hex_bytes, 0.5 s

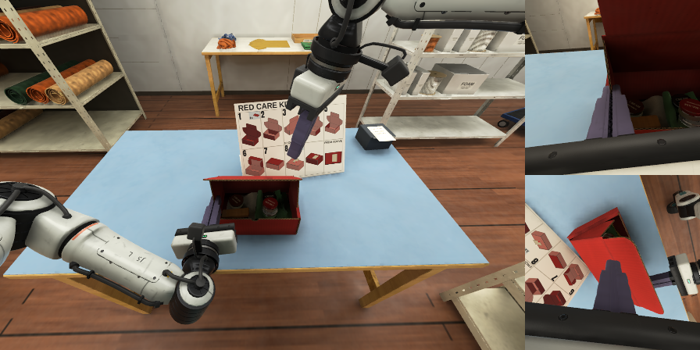R 69 260 325, -17 98 7, -56 -3 -83, 0. L -132 441 325, -6 27 96, 99 -7 8, 2. Base. Head 0 46. Camera 568, 0 72 70, 100 0 0

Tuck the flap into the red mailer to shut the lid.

6AE9038BA80592540FF96800800800800800800F91800800800800800
